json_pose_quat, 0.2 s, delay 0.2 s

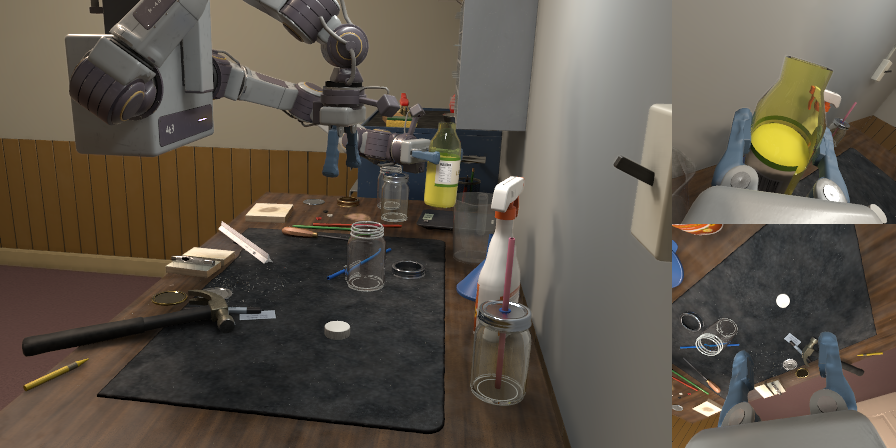R 422 -218 300, 0 0 -100, -26 -96 0, 72. L 584 109 264, 82 -57 0, -57 -82 3, 67. Base. Camera 570 -1164 483, -16 95 -28, 99 17 1
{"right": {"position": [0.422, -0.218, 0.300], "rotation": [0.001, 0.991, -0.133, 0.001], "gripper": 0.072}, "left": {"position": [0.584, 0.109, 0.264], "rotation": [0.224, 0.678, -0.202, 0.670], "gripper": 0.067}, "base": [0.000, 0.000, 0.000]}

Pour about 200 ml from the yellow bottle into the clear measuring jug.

{"right": {"position": [0.421, -0.218, 0.241]}, "left": {"position": [0.599, 0.144, 0.242], "rotation": [0.309, 0.699, -0.113, 0.635], "gripper": 0.058}}
